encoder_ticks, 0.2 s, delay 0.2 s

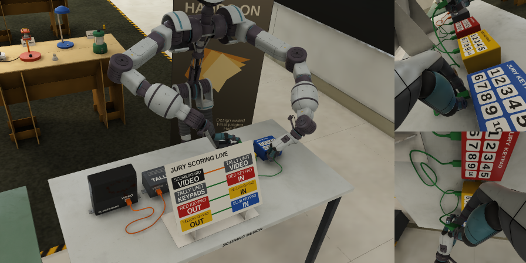R joints 92 62 -104 101 131 -27 130, 719 -184 191, 51 86 1, -13 9 -99, 0, tips 24 44 153, 24 74 155, 9 56 81. L joints 92 23 -111 57 -37 56 111, 765 45 48, -21 -6 -98, -11 99 -3, 8, tips 21 -42 153, 30 -72 155, 6 -70 154. Torso joints 556. Base. Camera 1856 -1100 1268, -70 42 -58, 48 88 6
3093,2752,860,3196,3537,1742,3531,0,24,44,153,24,74,155,9,56,81,3091,2311,786,2695,1622,2685,3309,8,21,-42,153,30,-72,155,6,-70,154,556,0,0,2048

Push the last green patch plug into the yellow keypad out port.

3096,2754,858,3201,3534,1744,3534,0,24,49,152,25,69,154,9,56,81,3098,2331,780,2738,1615,2665,3322,0,24,-65,144,29,-54,148,7,-63,151,556,0,0,2048
